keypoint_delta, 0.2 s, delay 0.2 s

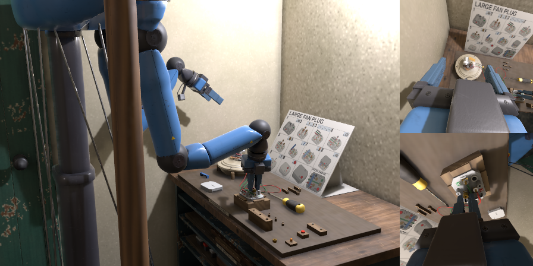R 180 551 1519, -5 97 25, -98 0 -18, 14. L 54 292 1887, 69 65 32, 41 0 -91, 94. Base. Camera 638, 0 23 97, 100 2 0

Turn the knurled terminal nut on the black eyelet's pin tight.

R499456475525497498528506489 L549537423438541525479541438 B500500500
